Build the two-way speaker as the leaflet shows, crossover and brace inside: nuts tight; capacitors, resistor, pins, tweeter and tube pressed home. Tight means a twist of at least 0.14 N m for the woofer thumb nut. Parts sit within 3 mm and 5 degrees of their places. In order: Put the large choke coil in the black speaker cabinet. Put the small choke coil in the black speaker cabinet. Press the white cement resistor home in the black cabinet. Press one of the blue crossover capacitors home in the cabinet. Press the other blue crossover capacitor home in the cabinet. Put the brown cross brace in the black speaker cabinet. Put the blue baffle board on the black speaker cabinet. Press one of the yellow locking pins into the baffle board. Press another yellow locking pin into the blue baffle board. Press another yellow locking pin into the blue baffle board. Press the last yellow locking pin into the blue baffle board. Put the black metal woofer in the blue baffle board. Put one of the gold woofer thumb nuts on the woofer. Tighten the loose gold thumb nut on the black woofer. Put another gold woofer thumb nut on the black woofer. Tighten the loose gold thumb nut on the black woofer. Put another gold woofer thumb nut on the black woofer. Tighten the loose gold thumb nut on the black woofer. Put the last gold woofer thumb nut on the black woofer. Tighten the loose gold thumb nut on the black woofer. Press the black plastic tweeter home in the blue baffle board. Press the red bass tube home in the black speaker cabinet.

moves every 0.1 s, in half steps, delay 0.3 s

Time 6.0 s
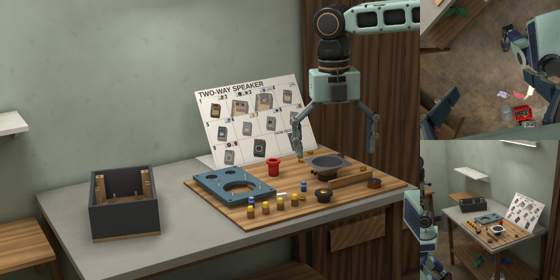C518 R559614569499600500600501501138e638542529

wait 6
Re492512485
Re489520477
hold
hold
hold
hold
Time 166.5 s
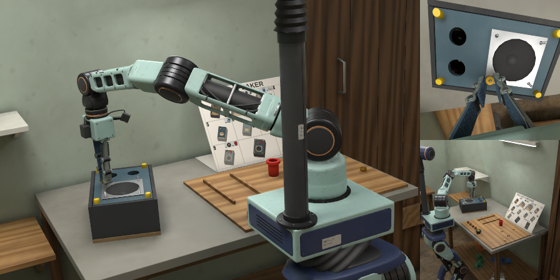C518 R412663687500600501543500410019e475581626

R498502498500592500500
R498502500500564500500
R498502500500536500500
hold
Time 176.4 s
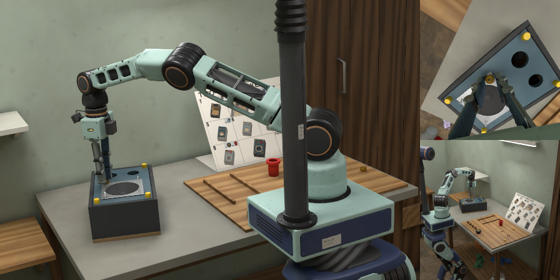C518 R412662686499600501518499598026e480574632

R500498502500382500500
R500498500500380500500
R500502500500382500500e508496511
R500504500500388500500
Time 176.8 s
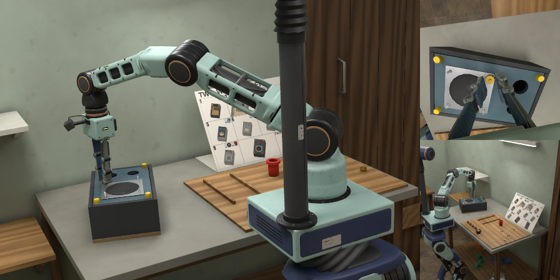C518 R412662686499600500435499576026e482573636

R500506498500416500500
R500508500500450500484
R500506500500476500500
R500502500
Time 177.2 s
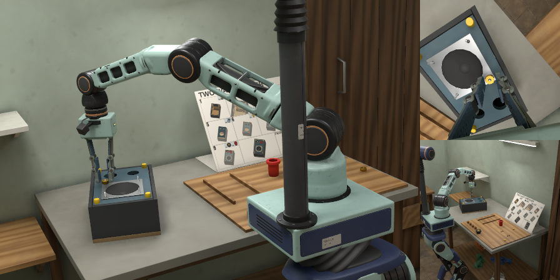C518 R411662686500600500400500501026e484572639

hold
hold
hold
hold
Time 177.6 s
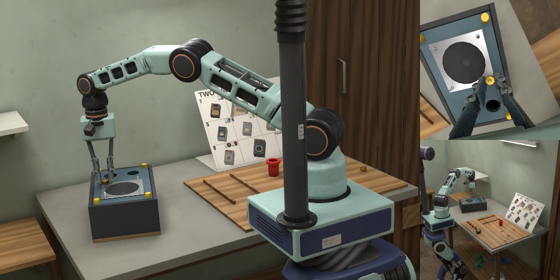C518 R412663686500600500401500485020e484572641

hold
R500500500500550500500
R500500500500600500500
R498500500500618500500
R498500500500618500500
R498500500500620500500e487508476
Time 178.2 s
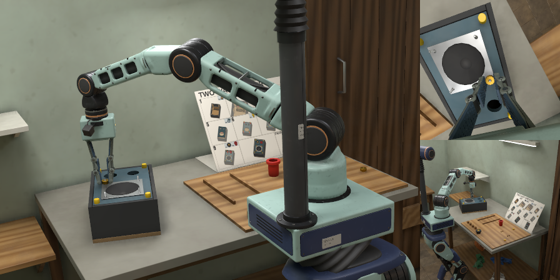C518 R412663686500600500400500499019e484572640

R498500500502620500500
R498500500502618500500
R498500500500618500500
R498500500500618500500
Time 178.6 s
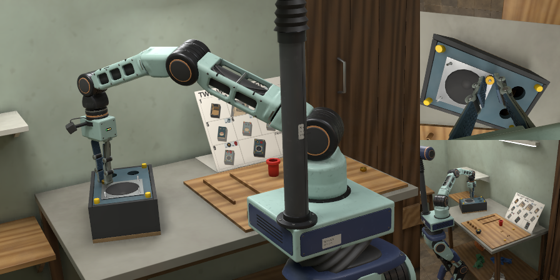C518 R412663686499600500446499584019e481573635

R498500502500618500500
R498500502500620500500e488514484
R498500502500618500500
R498500502502620500500
